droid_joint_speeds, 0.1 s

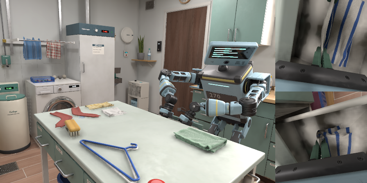R joints 130 28 -123 92 -110 50 -15, 628 -160 772, 42 3 -91, -91 0 -42, 4. L joints 107 15 -90 81 59 -58 -22, 628 -17 770, 41 -29 -86, -90 0 -43, 4. Torso joints 343. Base. Camera 1668 761 1300, -64 -74 -20, -76 65 3

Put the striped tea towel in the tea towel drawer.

[-0.05, -0.02, -0.03, 0.00, -0.31, -0.05, 0.22, 0.99, -0.04, -0.01, -0.05, 0.00, -0.26, 0.09, 0.10, 1.00, 0.000, 0.000, 0.000, 0.00]
